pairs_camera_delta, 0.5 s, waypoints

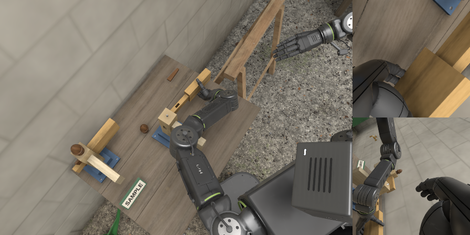R 386 -217 858, -49 21 85, -79 31 -53, 81, tips 12 -22 96, 17 101 97, 3 100 99, -11 101 95, -24 98 78. L 98 -145 1126, -64 -70 33, -4 -39 -92, 81, tips 11 8 104, 17 -88 103, -1 -84 110, -19 -82 102, -27 -95 81. Base. Camera 1147, -6 -36 -93

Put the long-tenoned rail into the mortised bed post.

R: position x=+0 y=+0 z=+0 thumb thumb_x=+0 thumb_y=-1 thumb_z=+0 index index_x=+0 index_y=+0 index_z=-1 middle middle_x=+0 middle_y=+0 middle_z=+0 ring ring_x=+0 ring_y=+0 ring_z=+0 little little_x=+0 little_y=+0 little_z=+0 | L: position x=-5 y=+4 z=-7 rotation rx=-2.8 ry=-2.2 rz=-3.9 grip=-13 thumb thumb_x=-3 thumb_y=-30 thumb_z=+3 index index_x=+1 index_y=+11 index_z=+3 middle middle_x=+1 middle_y=+9 middle_z=+1 ring ring_x=+0 ring_y=+18 ring_z=+0 little little_x=+4 little_y=-1 little_z=-1 | base forward=+0 left=+1 turn_left=+0.0
